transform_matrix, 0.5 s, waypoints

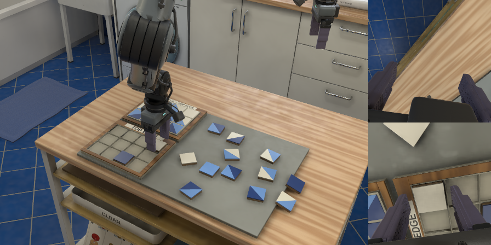R -59 -203 49, 0 0 -100, -50 -87 0, 60. L 451 106 253, 0 0 -100, 0 -100 0, 94. Base. Camera 58 -1202 849, -3 81 -59, 100 4 0
right matrix: 0.869 -0.495 -0.003 -0.059 -0.495 -0.869 0.004 -0.203 -0.004 -0.002 -1.000 0.049; gripper: 0.060
left matrix: 1.000 0.000 0.000 0.451 0.000 -1.000 0.000 0.106 0.000 0.000 -1.000 0.253; gripper: 0.094
base: 0.000 0.000 0.000

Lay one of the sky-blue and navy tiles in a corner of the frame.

right matrix: 0.859 -0.512 0.002 0.112 -0.512 -0.859 0.002 -0.283 0.000 -0.003 -1.000 0.057
